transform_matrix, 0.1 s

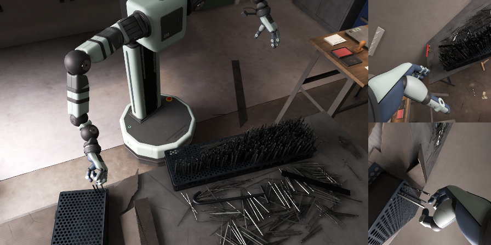R 387 -696 140, 28 -81 -51, 96 29 7, 8, tips 15 25 91, 15 54 92, 6 37 62, -8 34 55. L 504 220 409, 0 0 -100, -100 0 0, 81, tips 13 10 103, 18 -89 104, 3 -89 105, -11 -90 102. Base. Camera 987 -880 1161, -42 49 -76, 73 68 4
right matrix: -0.092 0.956 0.279 0.387 0.510 0.286 -0.811 -0.696 -0.855 0.068 -0.514 0.140; gripper: 0.008; thumb: 0.015 0.025 0.091; index: 0.015 0.054 0.092; middle: 0.006 0.037 0.062; ring: -0.008 0.034 0.055
left matrix: 0.000 -1.000 -0.002 0.504 -1.000 0.000 0.001 0.220 -0.001 0.002 -1.000 0.409; gripper: 0.081; thumb: 0.013 0.010 0.103; index: 0.018 -0.089 0.104; middle: 0.003 -0.089 0.105; ring: -0.011 -0.090 0.102
base: 0.000 0.000 0.000

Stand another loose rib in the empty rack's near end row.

right matrix: -0.092 0.956 0.279 0.388 0.510 0.286 -0.811 -0.696 -0.855 0.068 -0.514 0.144; middle: 0.006 0.037 0.061
left matrix: 0.000 -1.000 -0.001 0.504 -1.000 0.000 0.000 0.220 0.000 0.001 -1.000 0.409
